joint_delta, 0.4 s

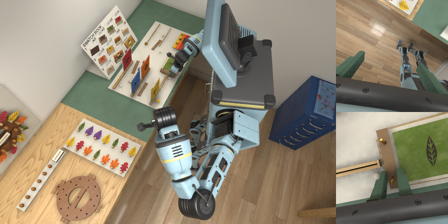R joints 25 64 -52 128 35 -78 -104, 312 -320 840, 26 -8 -96, -28 -96 1, 21. L joints 124 71 -81 128 118 -110 62, 283 320 1229, 0 0 -100, 0 -100 0, 110. Torso joints 513. Base. Camera 260 647 2120, 2 -46 -89, -98 -16 6

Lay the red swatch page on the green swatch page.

R504505503509508493501515 B500500500
